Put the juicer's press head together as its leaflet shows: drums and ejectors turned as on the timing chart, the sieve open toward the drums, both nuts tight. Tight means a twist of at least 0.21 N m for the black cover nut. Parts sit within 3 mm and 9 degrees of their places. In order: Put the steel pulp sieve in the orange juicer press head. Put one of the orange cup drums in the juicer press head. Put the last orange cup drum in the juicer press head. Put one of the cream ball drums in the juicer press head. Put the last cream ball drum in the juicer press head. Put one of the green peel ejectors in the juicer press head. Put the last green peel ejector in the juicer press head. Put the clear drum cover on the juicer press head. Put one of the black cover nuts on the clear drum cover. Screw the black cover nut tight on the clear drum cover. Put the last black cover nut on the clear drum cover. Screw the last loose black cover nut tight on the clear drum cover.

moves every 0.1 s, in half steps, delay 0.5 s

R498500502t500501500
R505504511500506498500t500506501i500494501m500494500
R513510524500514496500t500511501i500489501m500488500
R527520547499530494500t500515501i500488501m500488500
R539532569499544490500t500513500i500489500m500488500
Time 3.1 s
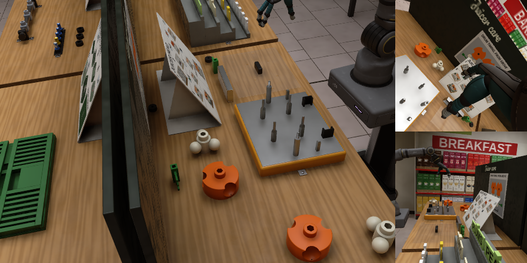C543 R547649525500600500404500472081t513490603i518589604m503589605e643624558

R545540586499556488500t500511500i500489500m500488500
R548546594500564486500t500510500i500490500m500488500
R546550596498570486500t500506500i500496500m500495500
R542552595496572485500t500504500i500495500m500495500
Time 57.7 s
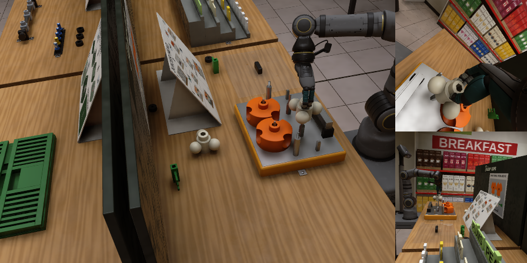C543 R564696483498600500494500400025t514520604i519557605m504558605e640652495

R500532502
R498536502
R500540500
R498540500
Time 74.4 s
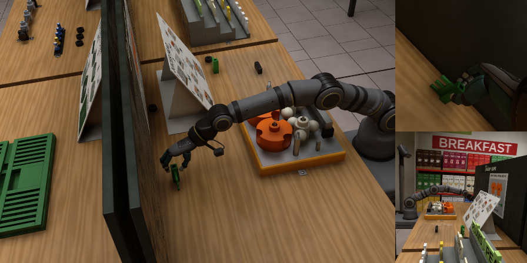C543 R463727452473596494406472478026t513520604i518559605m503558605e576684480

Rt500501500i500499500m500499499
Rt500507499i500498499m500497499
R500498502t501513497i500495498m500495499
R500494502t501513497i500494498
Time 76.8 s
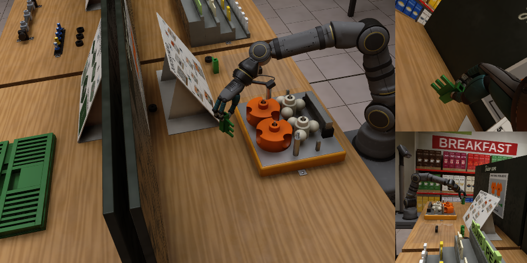C543 R505701482477596485423472443017t513523604i518553605m503552605e610656504

R618472602500526498500
R618478602500528498500
R618484602500528500500
R618490602500528500500
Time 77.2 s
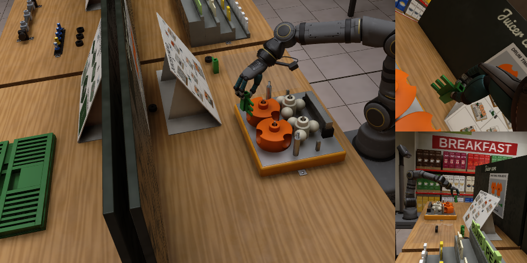C543 R523694498475596488416472454017t513523604i518553605m503552605e626651491

R616502600500526498500
R597536584498522498500
R573570563498516498500
R543584537
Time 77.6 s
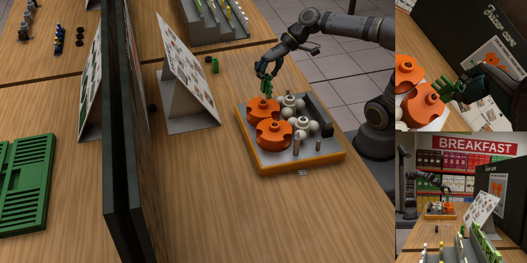C543 R540690513474596491410472467017t513523604i518553605m503552605e634652480

R522576518
R508550508
hold
hold
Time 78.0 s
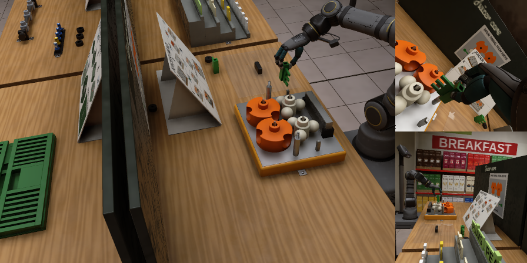C543 R557692528472596495406472479017t513523604i518553605m503552605e638654475

hold
hold
hold
R496502500502498494500
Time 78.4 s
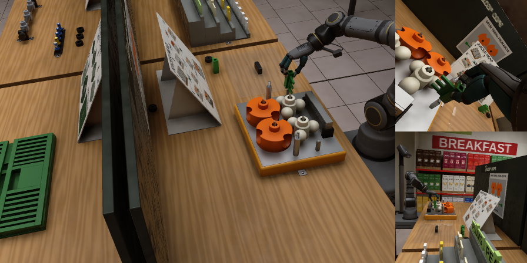C543 R561703531473596495406472482017t513523604i518553605m503552605e638654476

R494504498504496490500
R492506498504492486500
R494506498504492486500
hold
hold
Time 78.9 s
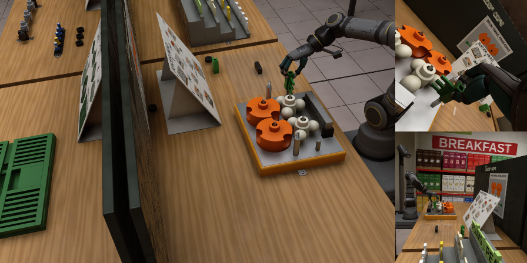C543 R561704532473596495406473482017t513523604i518553605m503552605e638654476

R496508500
R498516500
R498526500
R498532500
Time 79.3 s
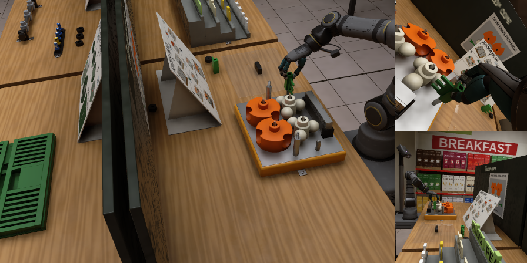C543 R561705531480598497405479478017t513523604i518553605m503552605e637653477

R498538500
R498540500
R500542500
R500538500
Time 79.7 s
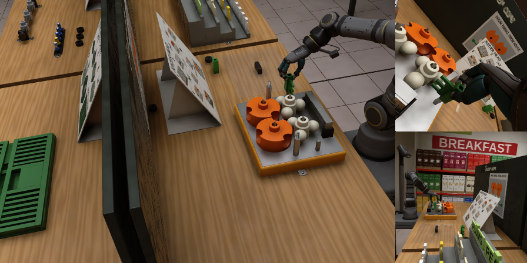C543 R561706531481598497405481477017t513523604i518553605m503552605e637653478

R500528500
hold
hold
hold
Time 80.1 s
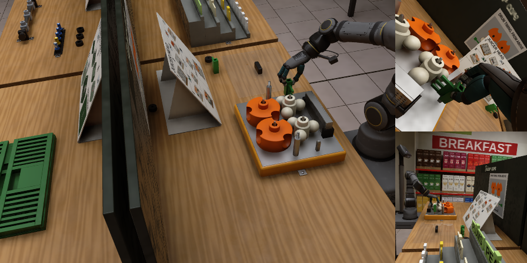C543 R561712531481598497405481477017t513523604i518553605m503552605e637653479

hold
R498500500t500510498i499496499m501495498
R498498500t500503499i500499499m500498499
Rt500499500i500501500m500501500
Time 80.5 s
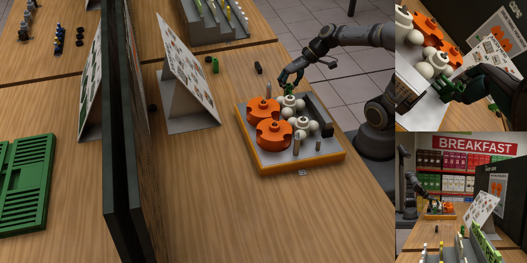C543 R561716531481598497405481477017t513523604i518553605m503552605e637652480

R498494500t500499500
R498476500t500499500i500502500m500502500
R498454500t500498500i500503500m500503500e498504484
R496420498502500500500t500495500i500506500m500507500
R488394494506500498500t500491500i500510501m500512500
R460392475520498496500t500494500
R429408453536494493500m500506500
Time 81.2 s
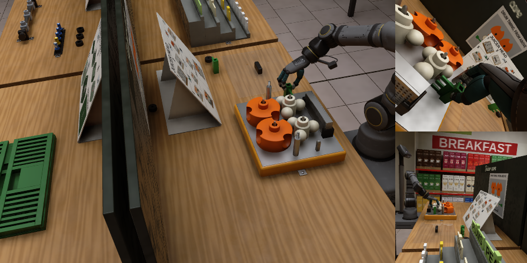C543 R561716531481598497405481477020t513521605i518554605m503553605e637652480

R399440432552492489500i500502500e499508468
R379468418564492487500e488508472
R370488412570492487500e474506476
R364500408572490489500e458504481
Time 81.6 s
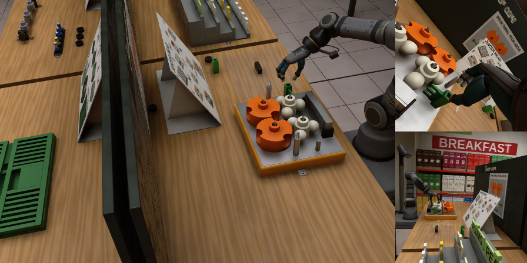C543 R560703531481598499405481477035t513515605i518562605m503562606e637653477

R362506410572488489500e440504483
R360508412574488491500e418512475
R359510420574488491500e399528452
R357516428574488491500e381554430
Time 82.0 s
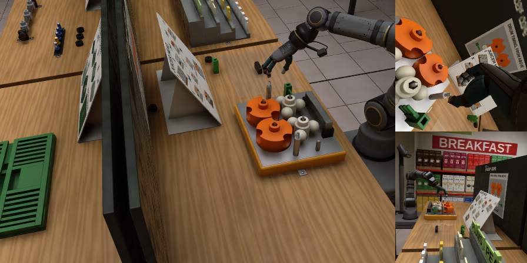C543 R546694522488596525405495470040t513513605i518565606m503566605e637654473

R357530440574488487500
R359544454574490485500
R359556470574490485500
R362560484572490485500
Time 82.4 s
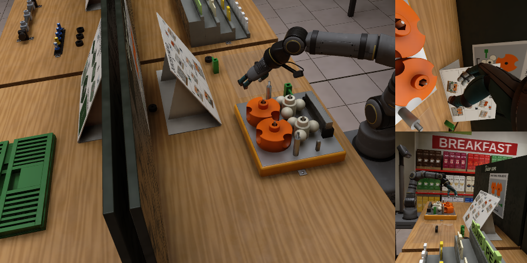C543 R525694509492580560407515467040t513513605i518565606m503566605e629655470

R374560506566490485500
R389556528558492487500
R421544553540494491500
R451532567524496494500
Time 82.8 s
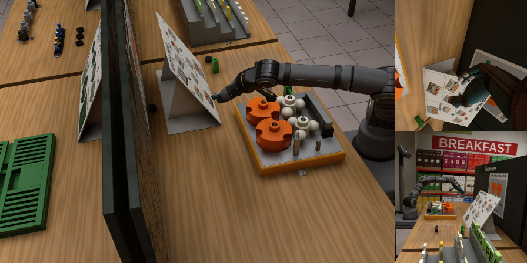C543 R504696500491551586410533472040t513513605i518565606m503566605e610665458

R475518570
R487510562
R493506544
hold
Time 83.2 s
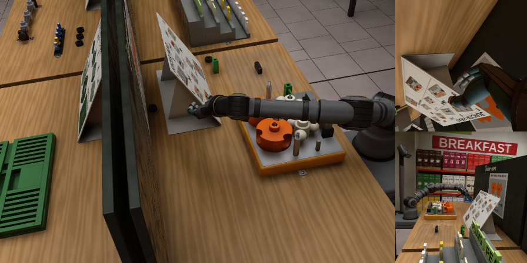C543 R484703500490519598414547482040t513513605i518565606m503566605e590683454

R498500512
hold
hold
hold
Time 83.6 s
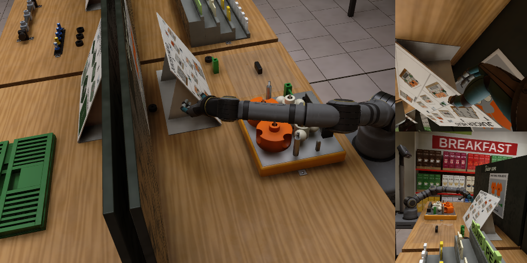C543 R480706510489512599415550484040t513513605i518565606m503566605e583689457

hold
hold
hold
R502498502
hold
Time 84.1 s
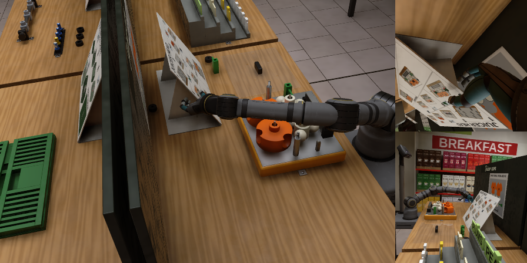C543 R479706512489512599415550484040t513513605i518565606m503566605e583689458

hold
R500500502
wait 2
Rt500506500i500494500m500494500
hold
Ri500494500m500494500
Rt500505500i500494500m500494500
Rt500504500i500494500m500494500
Rt500504500i500494500m500494500
Rt500505500i500493500m500494500
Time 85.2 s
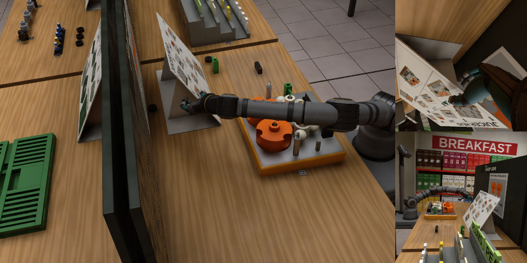C543 R479706512489512599415550484035t513515605i518562606m503563606e583689458

Rt500505500i500493500m500494500
Rt500505500i500493500m500494500
Rt500505500i500493500m500494500
Rt500505500i500493500m500494500
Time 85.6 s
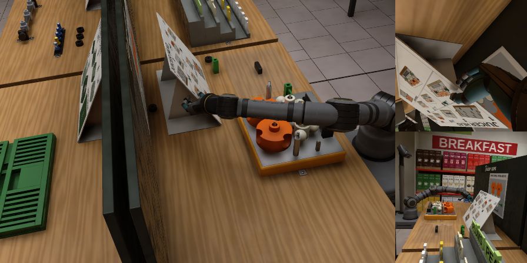C543 R479706512489512599415550484022t513521605i518555606m503556606e583689458

Rt500501499
Rt500505498i500496498m500499499
Rt501509497i499495498m500499498
R500500502t501514496i499493497m501498498
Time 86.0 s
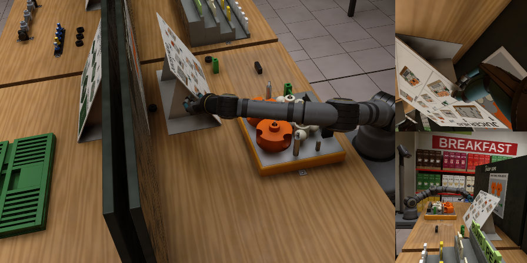C543 R479706512489512599415550484009t513526605i518547606m503549606e583689458

R500500502t501513496
Ri499492497m500498499
R498500504t501512496m500498499
R498500506i499491496
hold
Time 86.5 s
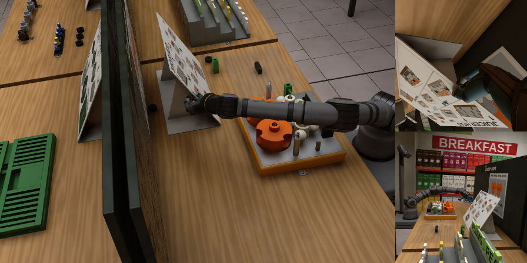C543 R480706512489512599415550484001t513529604i518541605m503544604e583689458

R500500508
R500500508
R500500508
R498500508
R498500510
R498500510
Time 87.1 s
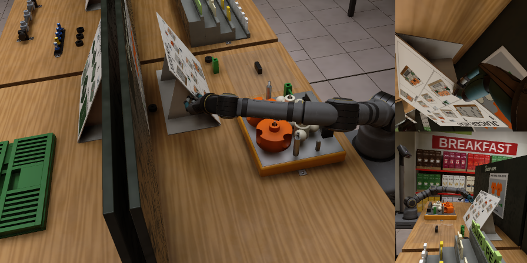C543 R479706513489512599415550484000t513530604i517541605m504542604e583688459

R498500512
R498500514
R498500514
R498500514
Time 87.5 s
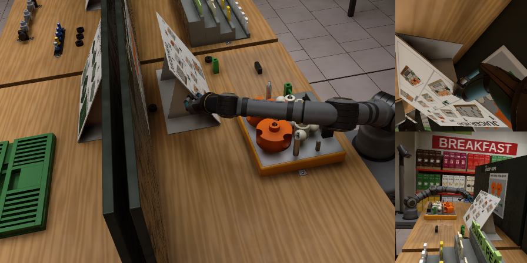C543 R479706513489512599415550484000t512530604i517541605m504542604e582688459

R498500512
hold
hold
hold
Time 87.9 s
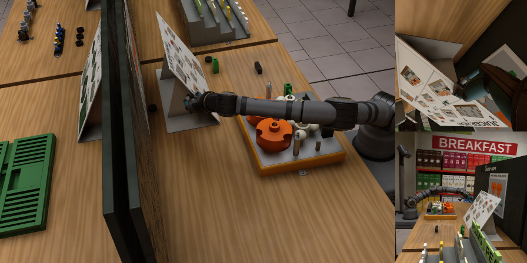C543 R479706515489512599415550484000t512530604i517541605m504542604e582688460

R498500516502498500500
R495500530
R493500542504498500500
R491500548504498500500
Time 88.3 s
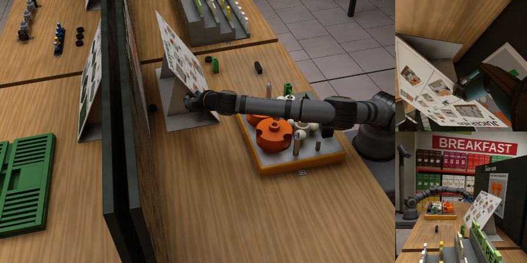C543 R479706516489512599415550484000t512530604i517541605m504542604e582688460

R491500548506496500500
R491500548
R493502548506496502500
R493500548
R493500550506496502500
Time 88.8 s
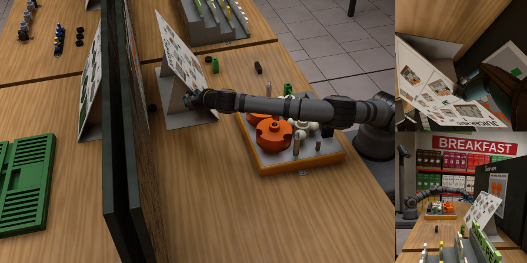C543 R478706520488511599415550484000t512530604i517541605m504542604e581688461

R493500550
R491502550506496500500
R491502550
R491502550506498500500
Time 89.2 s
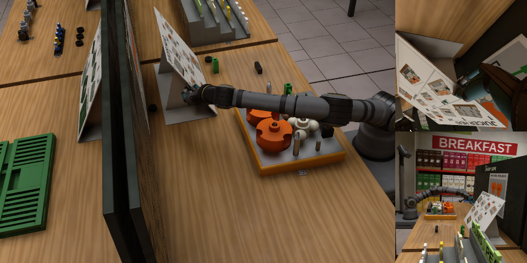C543 R477706527487508599415550484000t512530604i517541605m504542604e579688464

R491500550504498500500
R493500548504496500500
R493500544504496500500
R495500530
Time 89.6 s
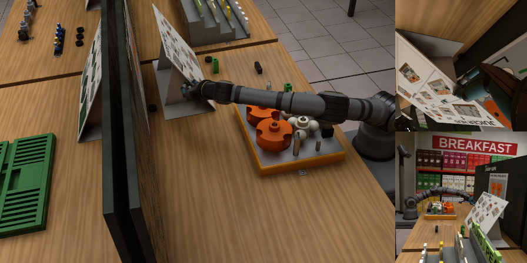C543 R476706534485506599415550484000t512530604i517541605m504542604e578688467

R498500518
hold
hold
hold
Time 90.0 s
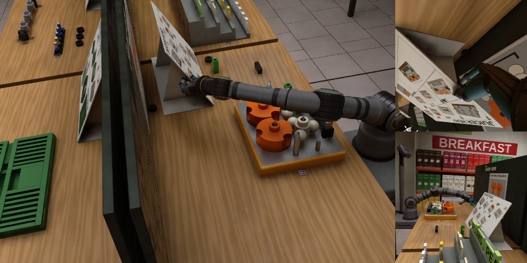C543 R474706541484503599415550484000t512530604i517541605m504542604e576689471

Re496510494
hold
R500500502e494522488
Re494524488
